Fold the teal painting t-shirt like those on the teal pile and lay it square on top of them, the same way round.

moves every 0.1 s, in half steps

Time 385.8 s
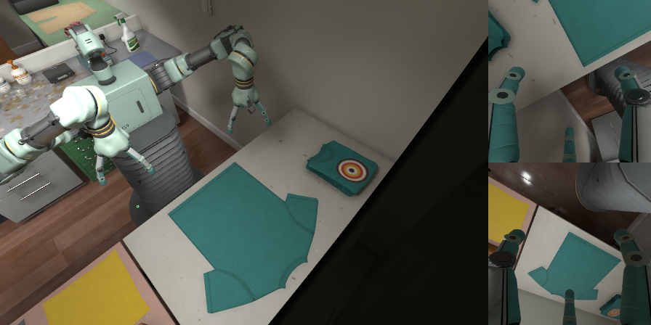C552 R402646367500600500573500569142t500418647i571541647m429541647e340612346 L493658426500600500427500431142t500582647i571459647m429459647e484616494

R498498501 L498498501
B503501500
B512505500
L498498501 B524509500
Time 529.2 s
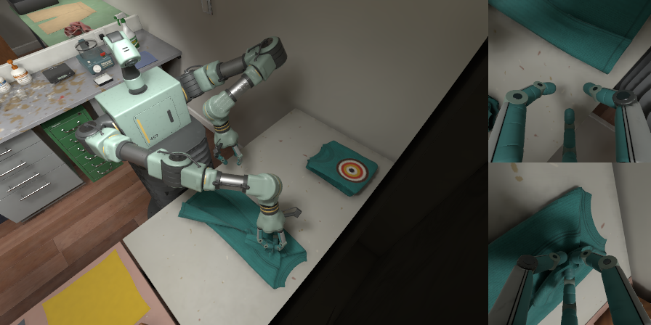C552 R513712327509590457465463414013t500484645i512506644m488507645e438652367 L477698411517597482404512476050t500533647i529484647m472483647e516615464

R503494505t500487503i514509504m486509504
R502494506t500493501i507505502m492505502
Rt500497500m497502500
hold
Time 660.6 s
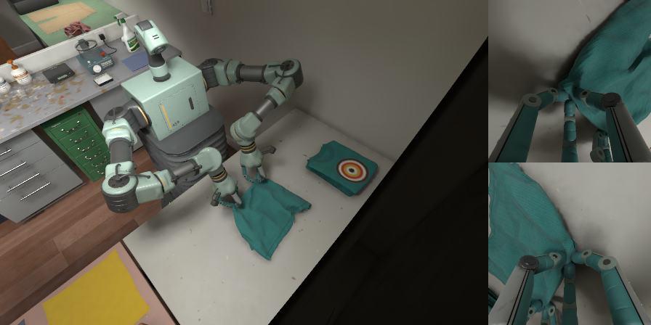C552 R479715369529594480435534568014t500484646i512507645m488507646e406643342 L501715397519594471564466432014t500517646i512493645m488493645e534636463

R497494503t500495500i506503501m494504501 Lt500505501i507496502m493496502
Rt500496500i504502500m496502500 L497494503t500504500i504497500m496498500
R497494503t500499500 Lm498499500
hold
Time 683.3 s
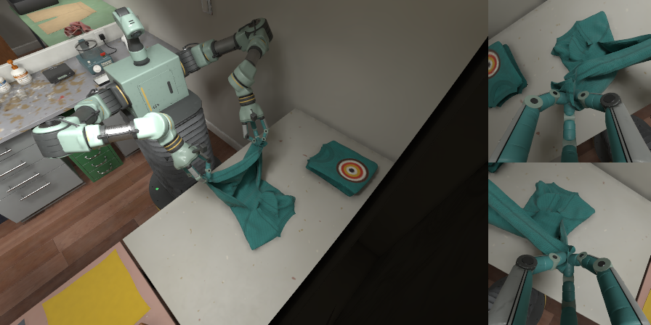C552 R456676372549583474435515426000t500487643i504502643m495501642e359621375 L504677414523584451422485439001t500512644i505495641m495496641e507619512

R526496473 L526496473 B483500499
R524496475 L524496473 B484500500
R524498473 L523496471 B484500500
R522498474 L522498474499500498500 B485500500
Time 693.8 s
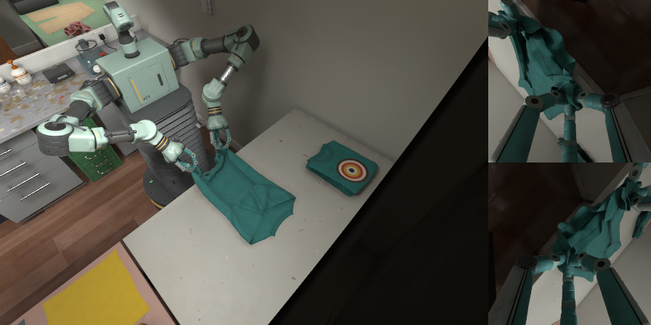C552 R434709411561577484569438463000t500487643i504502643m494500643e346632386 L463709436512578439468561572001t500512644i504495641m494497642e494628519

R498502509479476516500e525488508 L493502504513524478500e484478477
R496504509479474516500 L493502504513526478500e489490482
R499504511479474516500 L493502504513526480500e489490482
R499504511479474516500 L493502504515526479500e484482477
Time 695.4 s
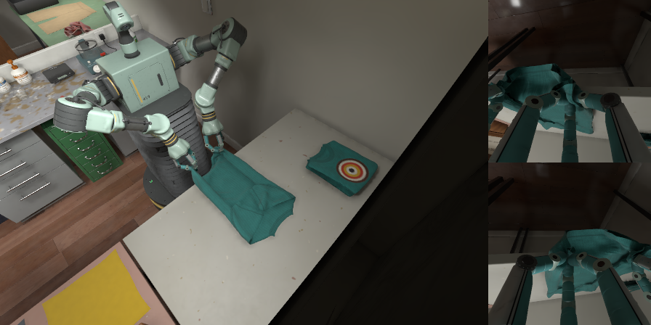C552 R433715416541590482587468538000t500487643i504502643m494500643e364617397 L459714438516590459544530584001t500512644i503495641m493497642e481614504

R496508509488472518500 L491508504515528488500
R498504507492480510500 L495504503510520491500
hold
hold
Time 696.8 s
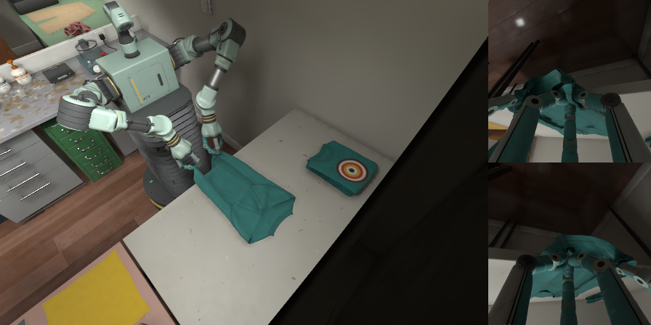C552 R435717420542590489577470556000t500487643i503502643m494500643e365618397 L456716437508590458561529574001t500512644i503495641m493497642e481615503

R511510512508488490500 L490508492488512509500
R511510512508488490500i472483472 L490510492490512509500
R511512510508490490500 L492512494490510509500
R509510510508492490500 L493510496491508506500
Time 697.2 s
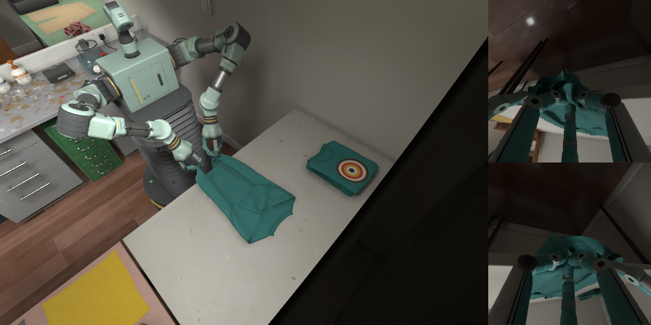C552 R437719422548587497571463560000t500487643i503502643m494500643e363623394 L454718435500588452564536567001t500512644i503495641m493497642e485620506

R506508507506494492500 L493510498493506506500
R503504505503496495500 L496504499495504503500
hold
hold
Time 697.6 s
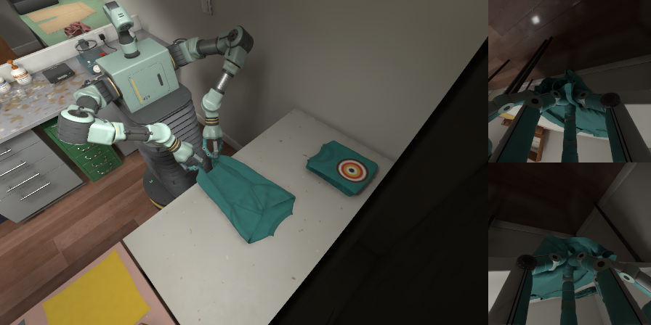C552 R438720422551586500568459561000t500487643i503502643m494500643e362626392 L453720434497586449565540564001t500512644i503495641m493497642e488623507

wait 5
Rt500522486i472484473m529486474
R497500503t500521487i473484475m528487476 L499500502
Rt500519489i476485478m526488479 Lt500477485i478515480m525514479
Rt500514493i481489485m520491486 Lt500481489i483513486m521511485
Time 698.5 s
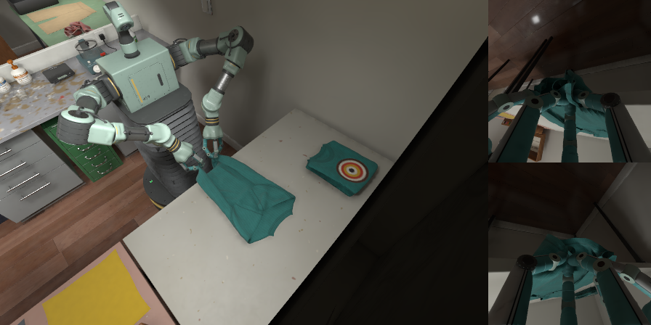C552 R438721423551586500568459561000t500486643i504502643m494500643e362626392 L453720434497586449565541564001t500512644i503495641m493497642e488624507

R498500501t500512494i483490487m518493488 L499500502t500483490i484512487m519510486
Rt500509496i488493491m513496492 Lt500487493i489509492m514507491
R496500501t500501500i501501499m501503499 L499500504t500497498i502502500m502500499
R497500503t500495503i511507503m491509503 Lt500506502i512496505m491494504
R497500503t500494503i513508503m488509504 L497500505t500507502i514494505m489493504
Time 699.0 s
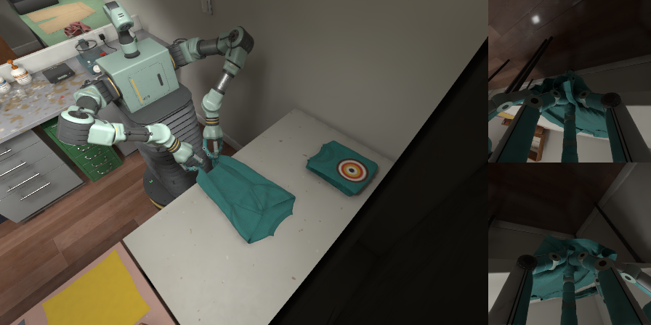C552 R438721422551586500568459561005t500485645i507504644m492503643e361627392 L453720434497586449565541564005t500514645i506495642m492496643e488624507

Rt500494503i512506503m489508504 Lt500507503i514494505m488493505
Rt500497501i506503502m495503502 Lt500504501i506497502m494496502
Rt500499500i502501500 Lt500501501m499499501
Rt500498500i502501500m498501500 Lt500502500i501499500m499499500
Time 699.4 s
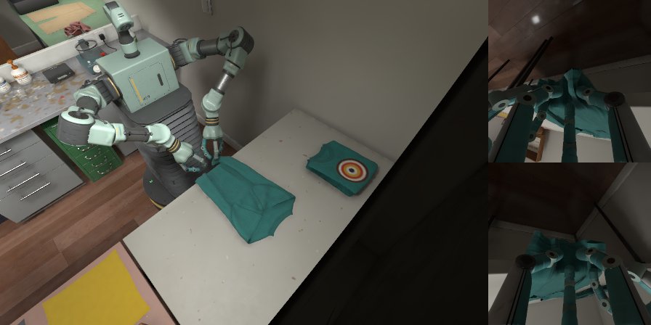C552 R438721423551586500568459561024t500480647i518510647m483510647e362627392 L453721435497586449565541564026t500521647i518490647m482490647e488624507

hold
hold
L499500502
L499498502m499499500
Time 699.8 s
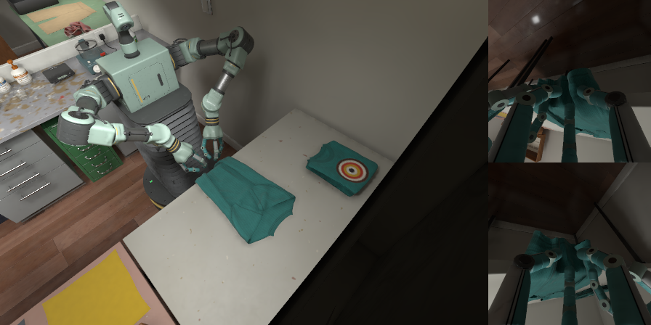C552 R438721423551586500568459561028t500478647i519511647m481511647e362627392 L453721435497586449565541564028t500522647i519489647m481489647e488624507

R496492501504508501500 L502492506501492504500i501500500
R494486500509518502500 L504484507503482510500t500501500i501499500m499499500
R491478498513526501500 L504478509504474514500
R491476498515528500500 L504476509502472514500t500502500i501499500m499499500
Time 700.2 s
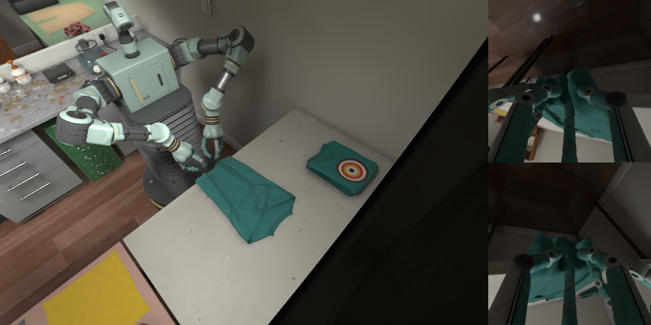C552 R437720422551586499573457553028t500478647i519511647m481511647e360626391 L454719435497586450558542570030t500523647i520488647m480488647e489624509

R491476496515528502500 L504474509502472514500
R491476496515528502500 L504474509502470514500t500502500i502499500m498499500
R491476496515530502500 L504476509504470515500
R493476496515530502500 L505478511504470515500
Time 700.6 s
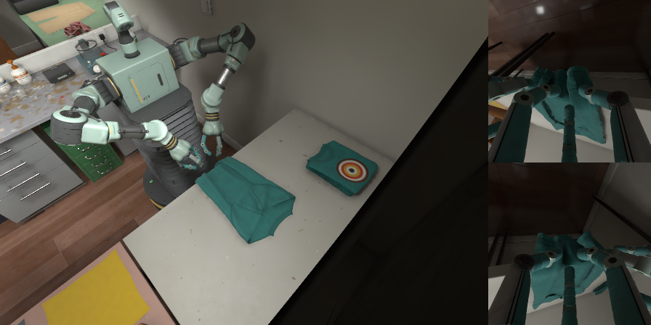C552 R436716421550587499581454536028t500478647i519511647m481511647e357625391 L455715437498587451541546579034t500525647i521487647m479487647e490622512

R493476496515530502500 L504476509504470515500
R492476494515530502500 L506476509502470514500t500501500i501499500m499500500
R492474494515530502500 L506476507504470515500
R492476492515532502500 L506476507504470515500t500502500i502499500m498499500
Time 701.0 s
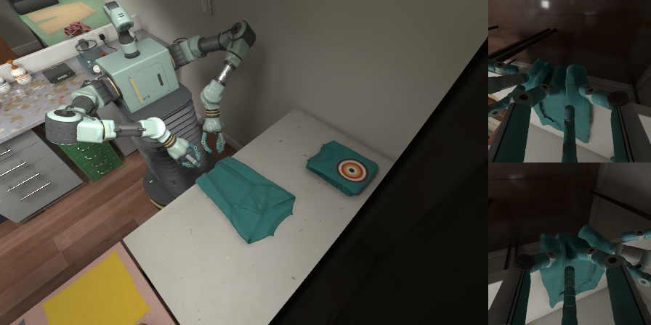C552 R435712420548588498587453517028t500478647i519511647m481511647e354624391 L456712438499588452522547585036t500526647i522487647m478487647e490621515

R494476491515532502500 L508474506504468515500
R494476491517532502500 L510474506504468515500t500502500
R493476489517532502500 L510474506504466515500
R495474489517534502500 L510476506504466515500i501500500m499499500
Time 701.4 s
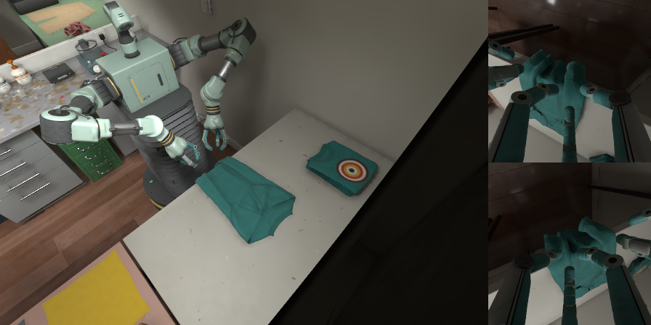C552 R434708418546589497588453495028t500478647i519511647m481511647e351623390 L458707439500589454501546589039t500528647i524486647m476486647e491620517

R495474487518534504500 L509476504504466515500
R495474487518534504500 L511476503505466517500t500501500i501499500m499499500
R494474485519536503500 L513474501505464517500
R496476485519536503500m501500500 L515476502507462517500t500502500i501499500m499500500
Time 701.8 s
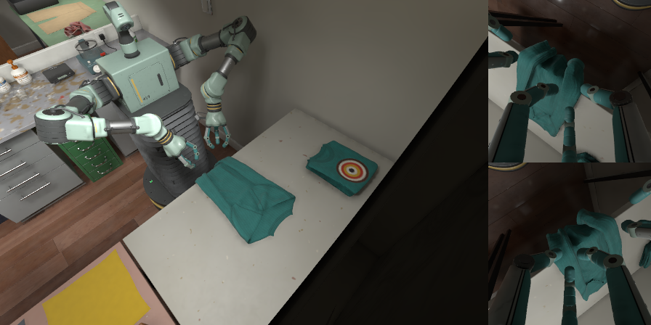C552 R433704416544590497586457473028t500478647i519511647m481511647e349623390 L460704439500590457479542588041t500529647i525486647m475485647e491619520

R495476483520538505500 L515476500507462517500
R497476482520538505500t500501500i499500500 L515476500507462517500i502499500m498499500
R497476480520538505500e492494502 L514476498507462517500e496492499
R497476480520538505500i499499500m501499500 L514476498507462517500t500501500
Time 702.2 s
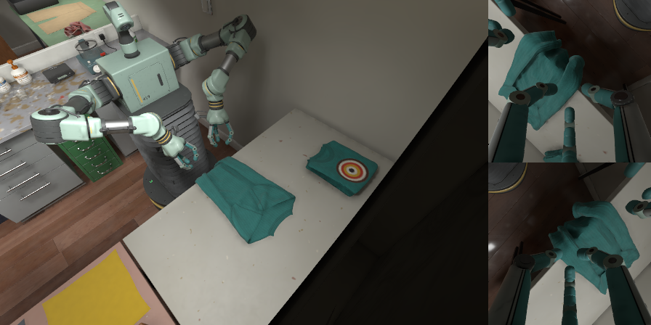C552 R432701412541591499578464449027t500479647i519511647m482511647e346622390 L463700439500592460455536582045t500530647i526485647m474485647e491618521

R496476478520538505500 L514476496508460516500
R498476478520540505500t500501500i499499500 L515478496508460516500t500501500i501500500
R500478477520540505500 L515478496508460516500
R500480477520540505500 L515480496508460514500t500501500m499499500
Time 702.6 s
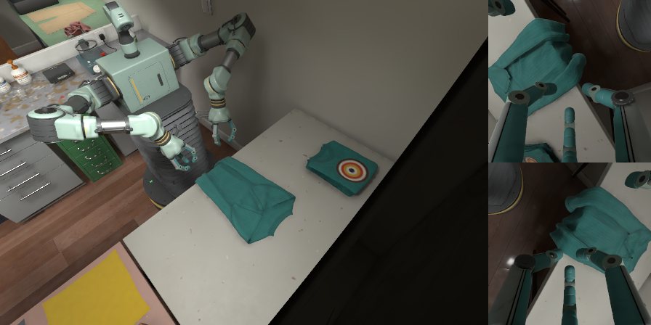C552 R432697408538592501565474429025t500480647i518510647m482510647e345621390 L465697438500594465434526570046t500531647i527484647m473484647e490617520

R500480477520540505500i499500500 L515480494508460514500
R500482477520540505500t500501500m501499500 L516480492508458514500t500502500i501499500m498499500
R502482477520540505500 L516480492506458515500
R502484477520540505500t500502500 L516482492506458515500i502499499
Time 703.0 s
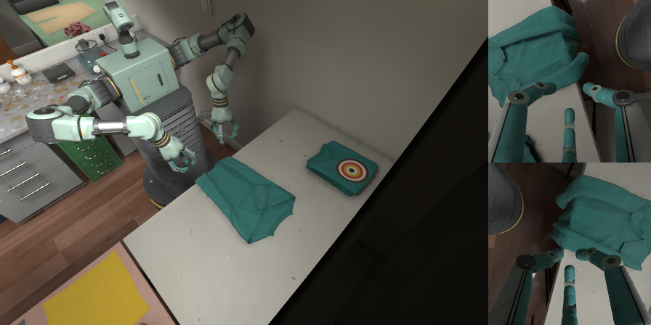C552 R432694404536593503547485413023t500481647i517510647m483510647e344622390 L468694437499595469417517553049t500533647i528484647m472483647e490616519

R504486476518540506500i499499500 L516484492507460513500
R504486476518540506500m501500500 L514486490507460513500i501500500
R504488474518540506500i499499500 L513486488507460513500
R505488474520540505500i499499500m501499500 L513486486507458513500t500501499i501500500m499500499
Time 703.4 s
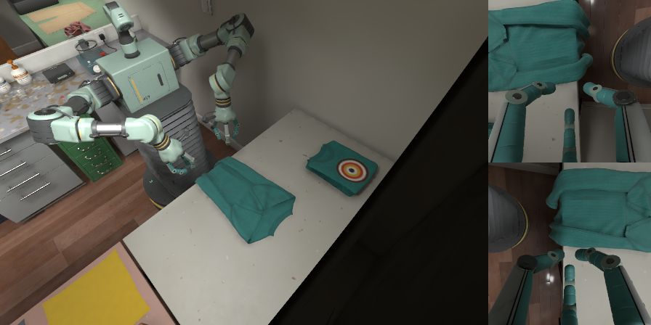C552 R433692400533594506525497403021t500482647i516509647m484509647e345622389 L471691435499596473406508532051t500533647i529483647m471483647e489616517

R506490476520540505500 L513488486507460513500
R506492476520538505500t500501500m501499500 L513488486507460513500t500501500i501499500m499499500
R506494476518538506500i499500500 L513490486507460511500
R508494475518538506500 L512490484507460511500t500501500
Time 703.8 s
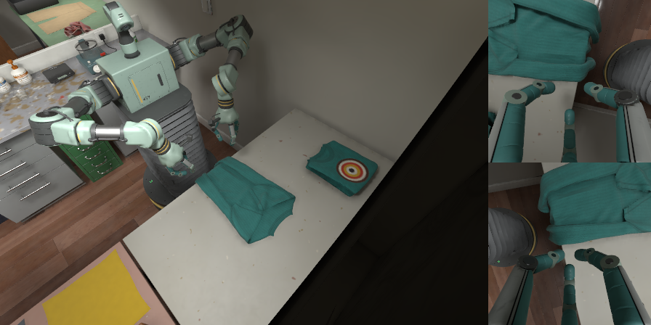C552 R434691395532594509502509400019t500483647i515509647m485508647e346624389 L473690432497597477400499509053t500534647i530483647m470483647e487616514

R508494475518540506500i499500500m501500500 L512490484507460511500
R508494475520540505500t500501500 L512492484507460511500m499500500
R508496475520538507500i499499500e521506501 L512492484506460509500
R510496475519538508500m501499500 L512492484506460509500t500501500
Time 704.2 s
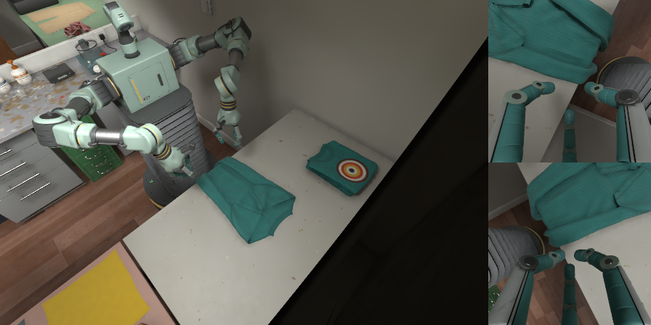C552 R436691391531594513478520405017t500484647i515509647m485508647e348625389 L476689429496598481401493484054t500535646i530483647m470483647e486616510

R510498475519538508500t500501500i499499500 L512492482506460509500
R510498477518538506500 L512492482506460509500i501499500
R508498477519538508500m501500500 L512494482508458508500
R510496477519536508500i499500500 L510492483506460509500
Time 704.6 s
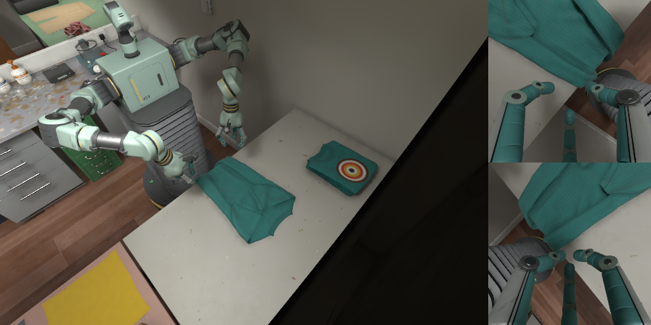C552 R438691386530594517457529415015t500484647i514508647m486508647e351626389 L478688426496599484408489461055t500536646i531482647m469483647e483617506

R506496484514528505500 L508494490505472505500
L503496495503486503500
hold
hold
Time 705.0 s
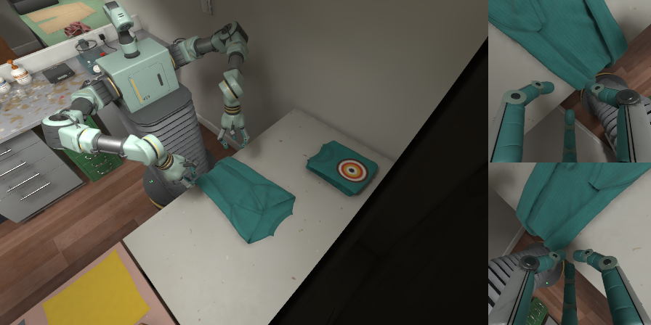C552 R439691384530593519446533423015t500484647i513508647m487508647e352627389 L479688424495599486414488450055t500536646i531482647m469483647e482617503

hold
hold
R501498502 B504500500
B512500500
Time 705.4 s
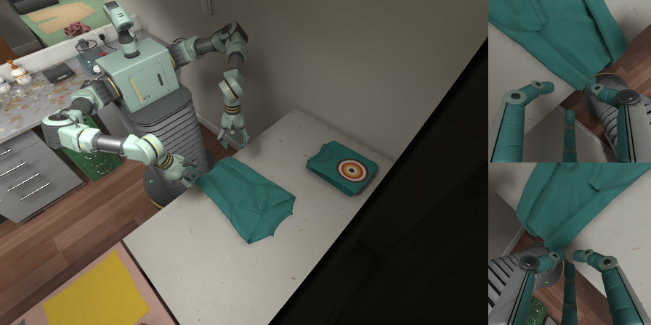C552 R439690383531593519446533423015t500484647i513508647m487508647e352627389 L479687424495599486414488450055t500536646i531482647m469483647e482617503

B522500500
R503502497501500502500 B531500500
B539499500
B545499500
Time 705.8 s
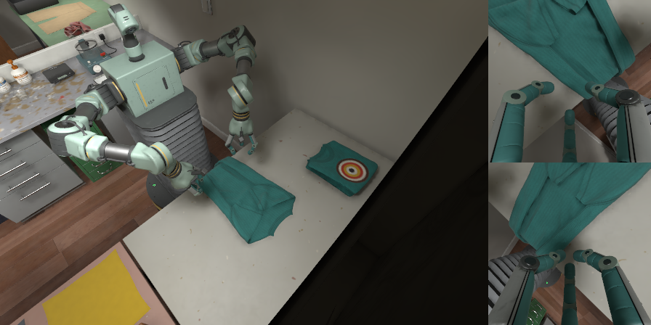C552 R448691373530594519446533423015t500484647i513508647m487508647e361627381 L488688414495599486414488450055t500536646i531482647m469483647e490618494

B549499500
B552500500
B553500500
R499496504 B552499500
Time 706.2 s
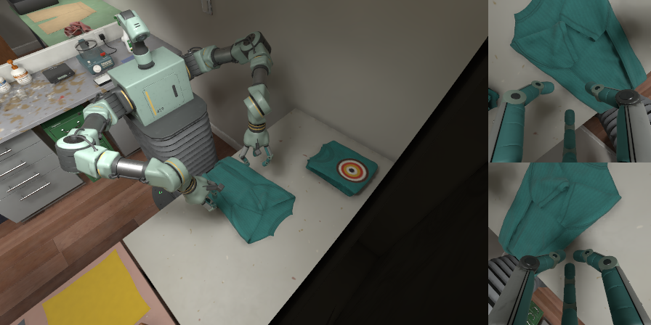C552 R462691358530594519446533423015t500484647i513508647m487508647e374627366 L502688399495599486414488450055t500536646i531482647m469483647e504617479

B549499500
B544499500
B538500500
B530500500
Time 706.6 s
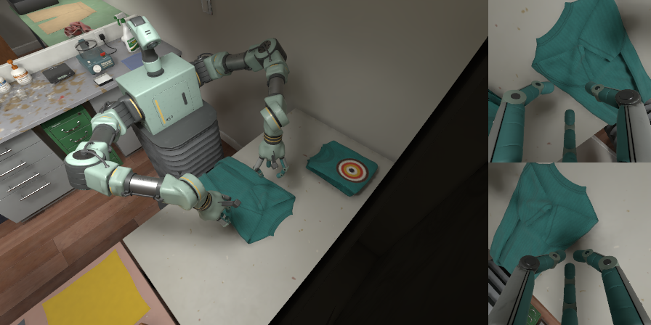C552 R473691345530594519446533423015t500484647i513508647m487508647e386626352 L514688386495599486414488450055t500536646i531482647m469483647e516617466

L498494507 B521500500
B511500500
hold
hold
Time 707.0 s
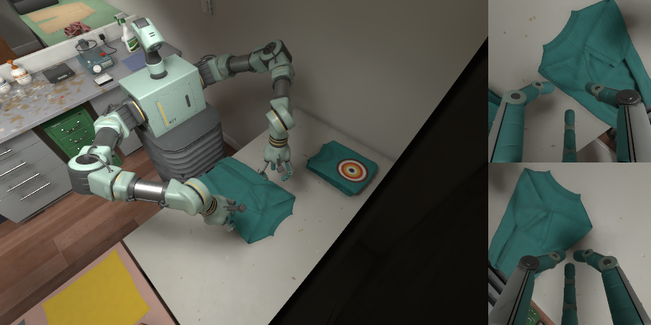C552 R476691342530594519446533423015t500484647i513508647m487508647e390626348 L517687383495599486414488450055t500536646i531482647m469483647e520617462

hold
hold
hold
hold
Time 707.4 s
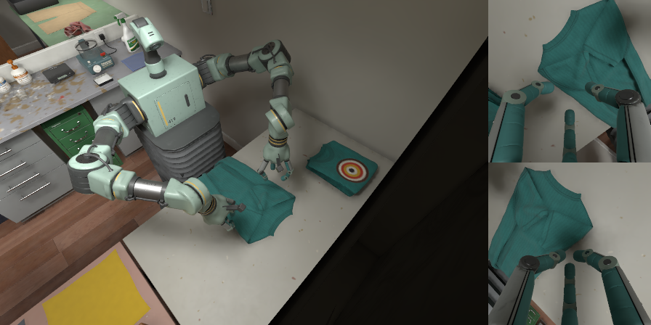C552 R476691342530594519446533423015t500484647i513508647m487508647e390627348 L517688383495599486414488450055t500536646i531482647m469483647e520617462

hold
hold
hold
hold
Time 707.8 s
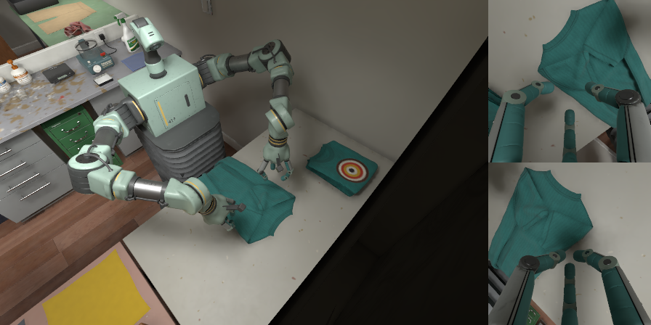C552 R476691343530594519446533423015t500484647i513508647m487508647e390627348 L516687384495599486414488450055t500536646i531482647m469483647e520617462

hold
R499500502i501500500m499500500 L495504495502502499500
R497502503501500498500t500498500i502501500m498501500 L489510490502504499500
R492504502 L483518484503508497500
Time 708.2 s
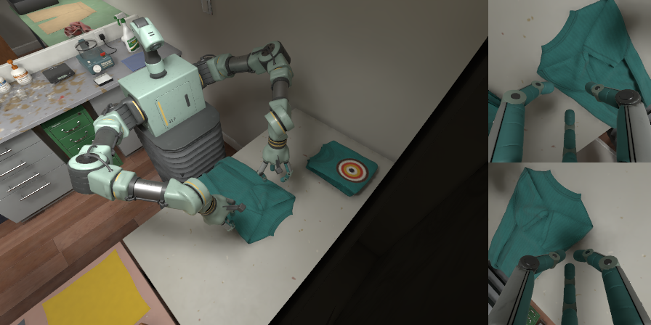C552 R476691343530593519446533423017t500484647i514508647m486508647e390627348 L516689382495599487414489451055t500536646i531482647m469483647e519618460

R490504501503500497500t500497500i503502500m498501500 L480522480503510497500
R490504501503500497500i502501500m498501500 L479526476503512497500
R490506503503498495500t500497500i503502500m497502500 L479530476505512497500
R490508503503498495500i502501500 L479536476505512497500
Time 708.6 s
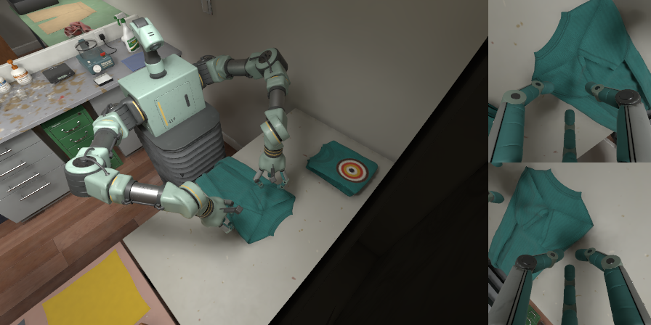C552 R475693342532592521447536423023t500480647i517510647m483510647e387628347 L513694378496599490410492457055t500536646i531482647m469483647e516621455

R490508503505498495500t500497500i503502500m497502500 L479540476505512497500
R490508501505500495500 L480544478505514497500
R490508501505500495500t500497500i503502500m497501500 L482546480505514497500
R490508501503500495500m498501500 L485548481507514496500
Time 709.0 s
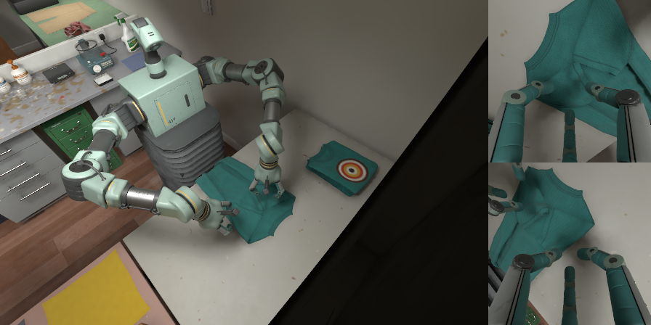C552 R473694342535591524449540424029t500477647i520512647m480511647e384631346 L509701374497600494407495464055t500536646i531482647m469483647e513625448

R488508501505500497500t500497500i503501500m497501500 L488550485505514497500
R488508503505498497500i502501500m498501500 L488550487505514497500
R490508503505498497500t500497500i503501500m497502500 L489548490505514497500
R492506502503498495500i502501500 L492546494505512497500
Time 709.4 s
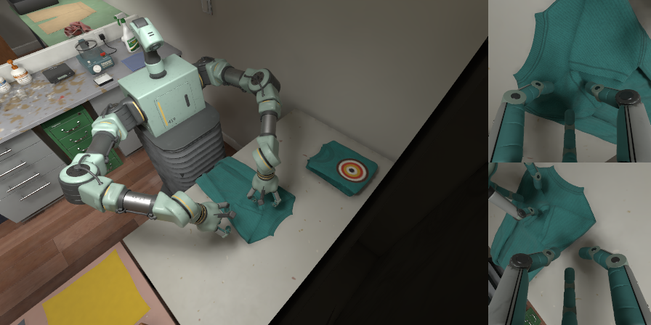C552 R471696342537589527450543425035t500474647i522513647m478513647e382633345 L507710371499600498404498471055t500536646i531482647m469482647e509632442

R492504502t500497500i502501500m498502500 L495544495503510497500
R492504502501500498500 L498538499503508497500
R495502503501500498500i501501500 L498532501503508497500
R497502503 L499520502
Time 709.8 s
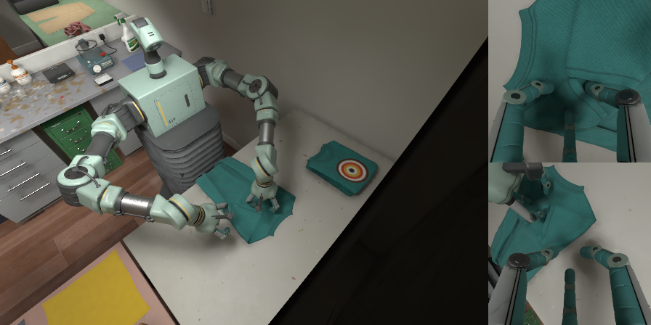C552 R470697342538588528451545425039t500472647i524514647m476514647e380635344 L507717370500600501403500476055t500536646i531482647m469483647e507637438

hold
L499500502
Lm500499500
hold
Li499501500m501500500
Lt500495499i493504498m508504498
Lt500490497i486508495m514508495
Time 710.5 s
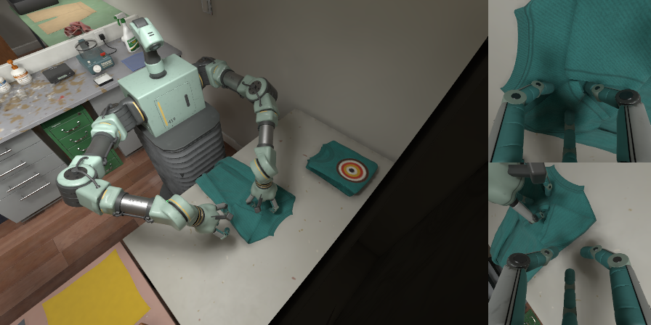C552 R470697342539588528451545425040t500472647i524514647m476514647e380635344 L507718370501600501403501477053t500535646i529483646m470483647e507638438

Lt500486496i483510494m518510493
Lt500489497
Lt500494499i495503499m506503499
L501496502t500499501i500500501m500500502
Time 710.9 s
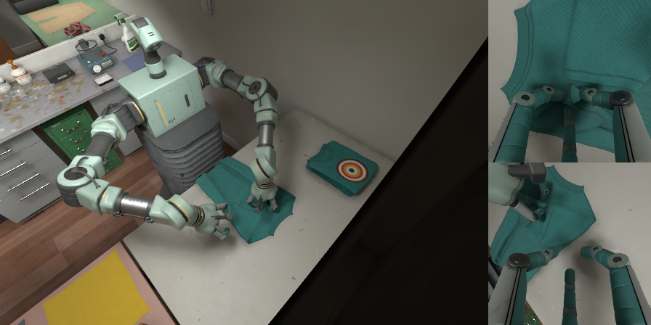C552 R470698342539588528451545425040t500472647i524514647m476514647e380635344 L507718370501600501403501477019t500521643i514492641m487492641e507638438

Lt500502502i504498503m496498503
Lt500506503i508496504m491495504
Lt500508503i510494504m489494504
Li509495503m491495503
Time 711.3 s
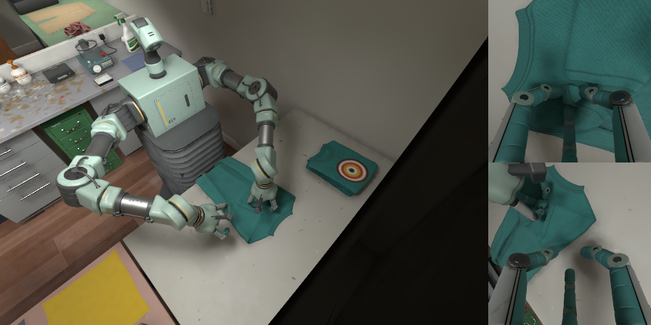C552 R470697342539588528451545425040t500472647i524514647m476514647e380635344 L507718370501600501403501477033t500526646i521488645m480488645e507638438

hold
Lt500499500i501500500m499500500
Li499501500m501501500
Lt500495498i494503498m506503498
Lt500492497i489506496m510506496
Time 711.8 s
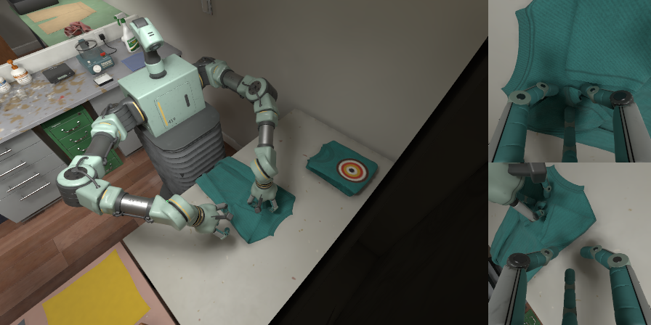C552 R470697342539588528451545425040t500472647i524514647m476514647e380635344 L507718370501600501403501477039t500527646i524487646m477487646e507638437

Lt500489496i486508494m513508494
Lt500486495i483510492m517510492
Lt500487495i485509492m515509492
Lt500491497i489506495m511506495
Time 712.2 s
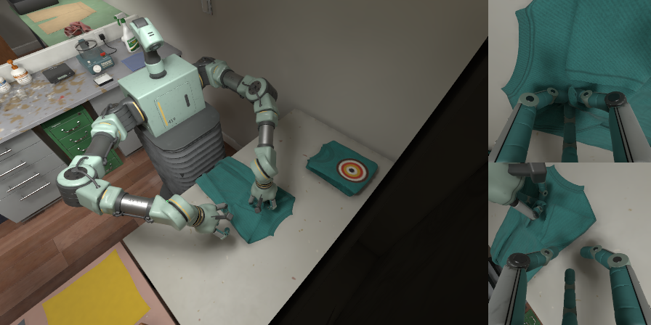C552 R470697342539588528451545425040t500472647i524514647m476514647e380635344 L507718370501600501403501477004t500513641i508496639m492496639e507638437

Lt500496500i495502499m506502499
L499498502t500499501i497500501m503500501
Lt500497500i496501499m504501499
Lt500498500i497501500m503501500
L501498502t500500501i499499501m501500501
Lt500498500i497501500m503501500
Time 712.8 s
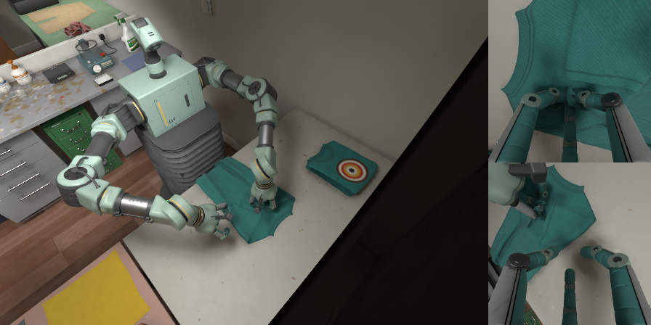C552 R470697342539588528451545425040t500472647i524514647m476514647e380635344 L507718370501600501403501477004t500512643i508496642m492496642e507638437

Lt500498500
Lt500500501i499500500m501500500
Lt500499500i498500500m502500500
Lt500496499i495502498m505502498
Lt500494497i492504496m508504496
Lt500488493i485508490m515508490
L499498502t500484491i481511486m520511486
Lt500478486i474514478m527515478
L499500502t500477485i472515476m528515476
Lt500477484i471516475m529516475
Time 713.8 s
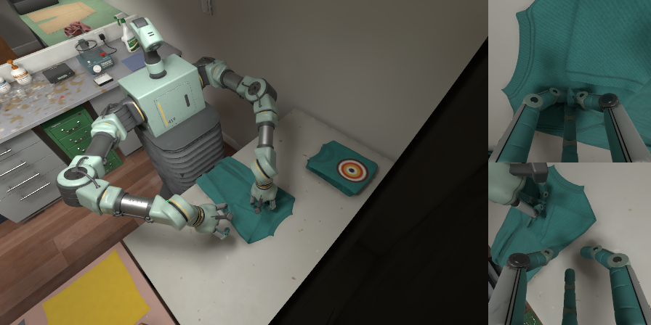C552 R470697342539588528451545425040t500472647i524514647m476514647e380635344 L507718369501600501403501477002t500510644i507496643m493496643e506638437

Lt500477484
hold
L501498502
hold
hold
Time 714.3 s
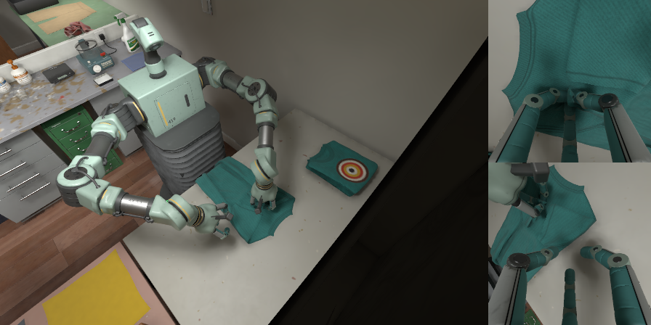C552 R470697342539588528451545425040t500472647i524514647m476514647e380635344 L507718369501600501403501477002t500510644i507496643m493496643e506638437

Lm529516474
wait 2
L499496504
L502490506
L504482507
L509474510
L509468512
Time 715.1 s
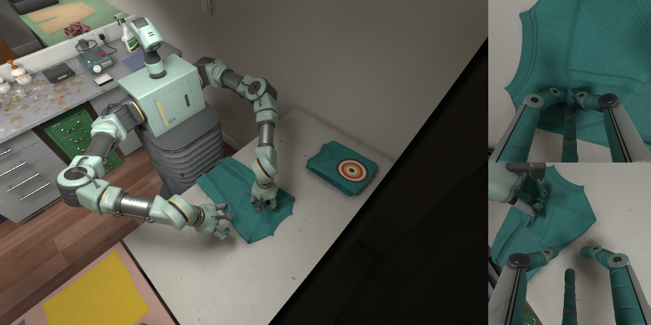C552 R470698342539588528451545425040t500472647i524514647m476514647e380635344 L508717370501600501403501477002t500510644i507496643m493496643e507637438

L511466512
L511466512
L509470512
L509474510
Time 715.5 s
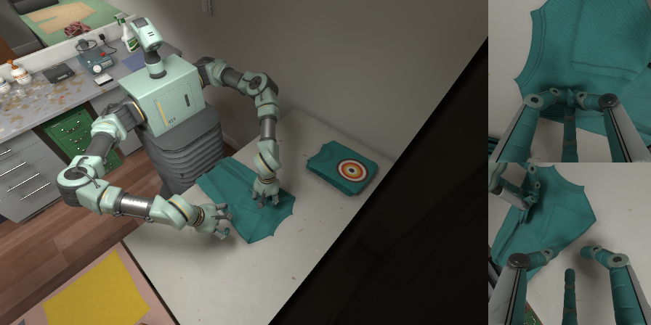C552 R470697342539588528451545425040t500472647i524514647m476514647e380635344 L510711371501600501403501477002t500510644i507496643m493496643e508634439

L504482507
L502490506
hold
hold
hold
